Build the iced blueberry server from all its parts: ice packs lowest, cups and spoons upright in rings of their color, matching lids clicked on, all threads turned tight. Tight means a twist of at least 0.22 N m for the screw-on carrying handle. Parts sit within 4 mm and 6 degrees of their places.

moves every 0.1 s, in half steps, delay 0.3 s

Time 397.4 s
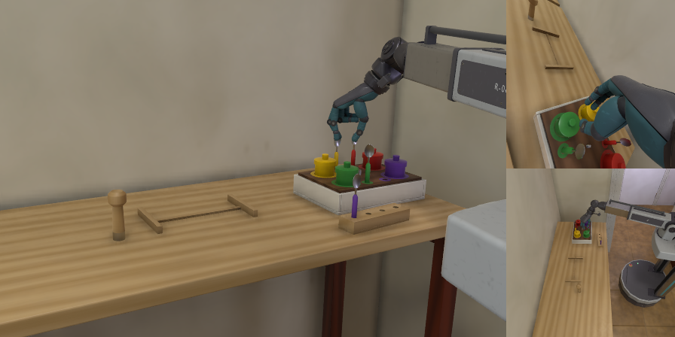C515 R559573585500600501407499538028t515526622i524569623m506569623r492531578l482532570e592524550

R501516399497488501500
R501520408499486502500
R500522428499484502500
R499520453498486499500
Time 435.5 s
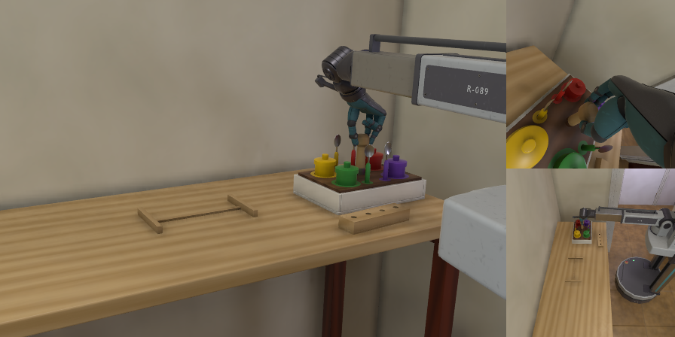C515 R573579610499600501592501538030t514524622i524569623m506569623r492529564l483531556e560529573

R501498503497562501500
R501498503497534501500
Rt506532487i498482496m500484494
hold
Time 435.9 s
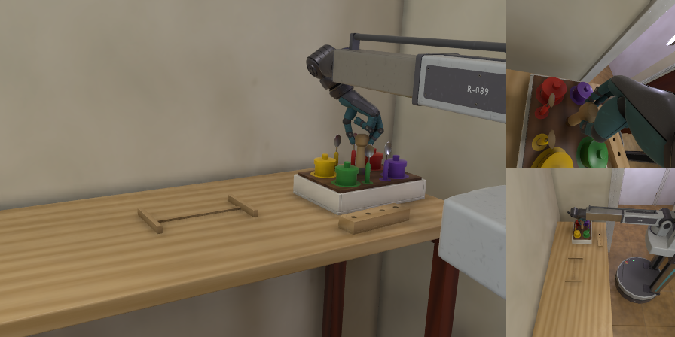C515 R572579610500600501597500475030t514524622i524569623m506569623r492529564l483531556e555529590

Rt506530488
Rt504523492i498487497m499488496
Rt501508498i499496499m500496499
R500500504500496500500t499500500i500501500m500501500r500500501
R501500503500482500500t500499500r500499500
R501498503500464500500i500501500r500500499
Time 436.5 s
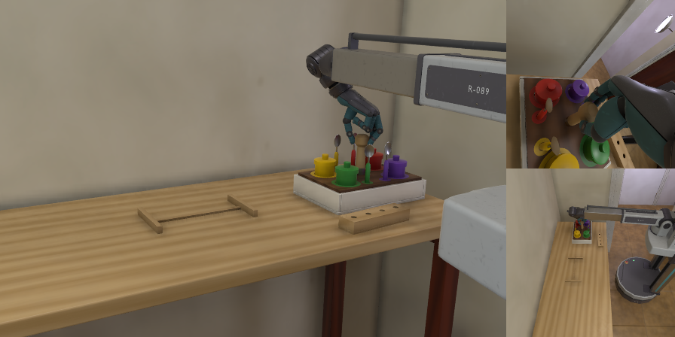C515 R572579610500600500596500472030t514524622i525570623m506570623r492529564l483531556e555529591

R499500502500436500500t500499500m500500499r500500499
R500500500500412500500t500497500i500503500m500502500
R501500498500400500500t500494500i500506500m500506500r500500503l500499504
R502498501500398500500t501494500i499506500m500508500r500499505l499500505
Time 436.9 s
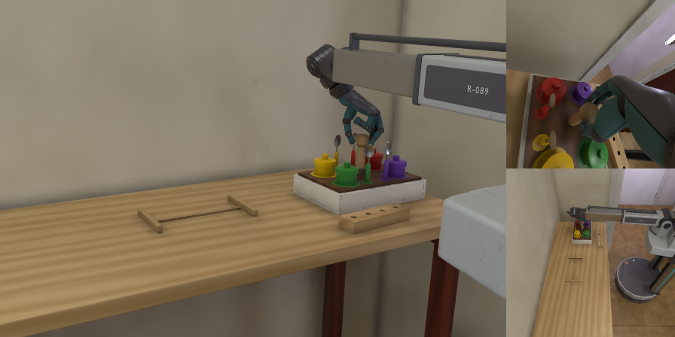C515 R572579611500600500600500500034t514522622i525571623m506572623r493529564l483531557e556529584

R502498501503398499500t501497500m500505500r499501509l500500506
R503500499503396499500m500501500l500501509
R501500498502396501500r499502507l500501509
R502500501502398501500r499502505
